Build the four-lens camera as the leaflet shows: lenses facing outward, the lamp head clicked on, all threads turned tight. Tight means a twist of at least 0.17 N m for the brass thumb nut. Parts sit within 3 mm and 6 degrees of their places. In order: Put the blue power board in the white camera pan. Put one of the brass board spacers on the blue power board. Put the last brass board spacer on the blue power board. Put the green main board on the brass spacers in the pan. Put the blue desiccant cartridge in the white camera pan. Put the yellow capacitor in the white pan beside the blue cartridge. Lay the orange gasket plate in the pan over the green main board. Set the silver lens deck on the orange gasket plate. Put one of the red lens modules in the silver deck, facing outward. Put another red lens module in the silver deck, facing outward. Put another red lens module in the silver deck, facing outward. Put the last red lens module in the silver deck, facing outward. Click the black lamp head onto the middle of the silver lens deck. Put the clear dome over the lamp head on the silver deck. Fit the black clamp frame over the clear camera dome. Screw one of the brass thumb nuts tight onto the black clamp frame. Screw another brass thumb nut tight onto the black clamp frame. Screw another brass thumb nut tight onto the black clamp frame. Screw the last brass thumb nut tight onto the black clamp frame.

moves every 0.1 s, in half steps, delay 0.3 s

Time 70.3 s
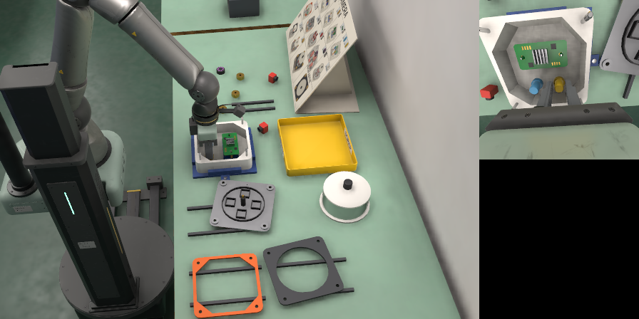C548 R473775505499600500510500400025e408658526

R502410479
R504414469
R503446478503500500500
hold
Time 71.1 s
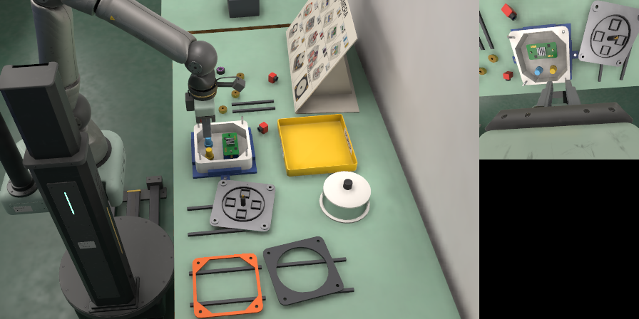C548 R474749500499600501510501400025e394654521

R511456409
R514474402
R513490398e561514501
R512500396
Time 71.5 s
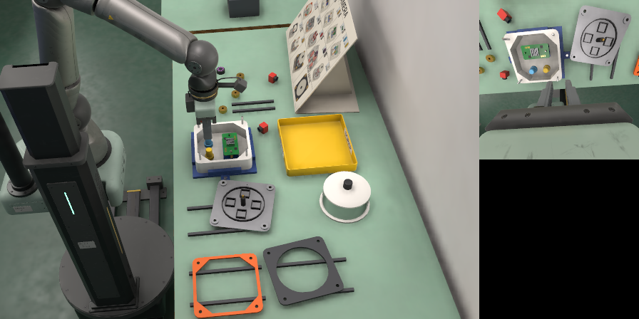C548 R475743491499600501510501400025e395655520

R513508398500498500500
R513514398
R514520396502500499500
R513524398
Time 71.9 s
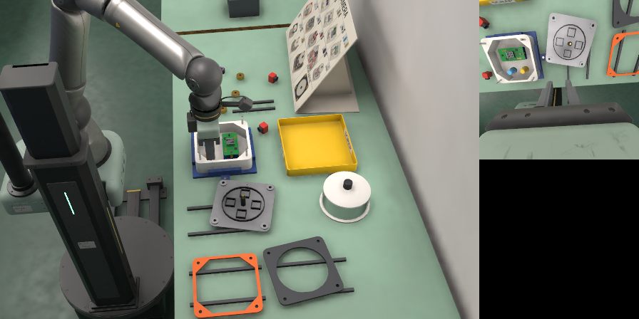C548 R478739469499600501510501401025e408658520

R513526398
R512526400
R512526400
R512526400
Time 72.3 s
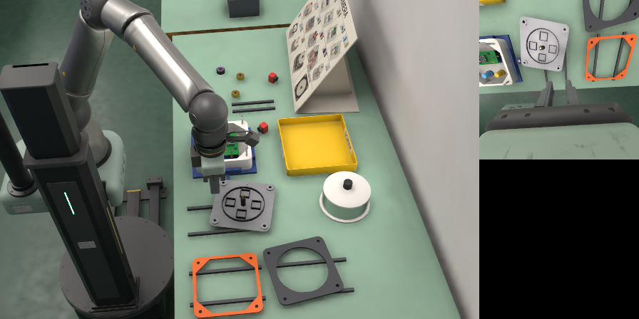C548 R481743446499600503510503401025e424665512

R512528400
R512528400500500500500
R512530400
R514534402
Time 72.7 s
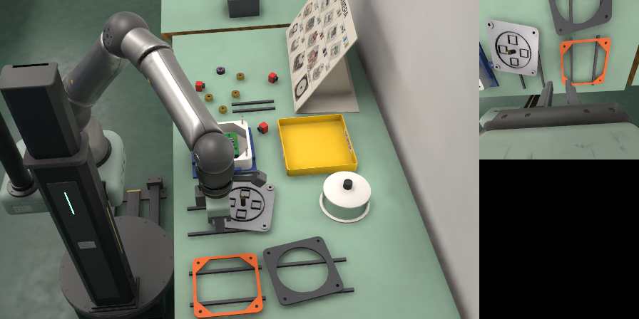C548 R484749424499600503510503401025e436676497

R511542409500500497500
R510548420
R507552442e509570443
R506552465500500500500e514558469
